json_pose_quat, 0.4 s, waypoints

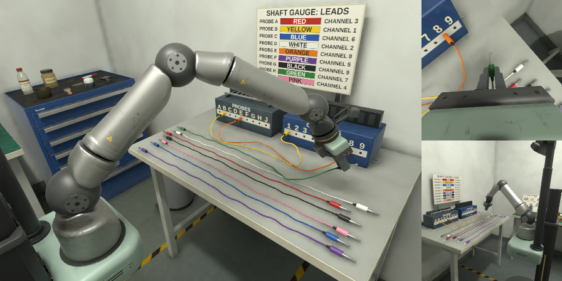R 651 -393 93, 39 -33 -86, -58 -82 5, 12. Base. Camera -68 -597 557, 60 64 -47, 70 -71 -7
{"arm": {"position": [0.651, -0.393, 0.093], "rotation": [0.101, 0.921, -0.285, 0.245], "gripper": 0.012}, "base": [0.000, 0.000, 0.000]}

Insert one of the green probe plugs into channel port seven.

{"arm": {"position": [0.658, -0.349, 0.088], "rotation": [0.050, 0.963, -0.056, 0.259], "gripper": 0.001}}
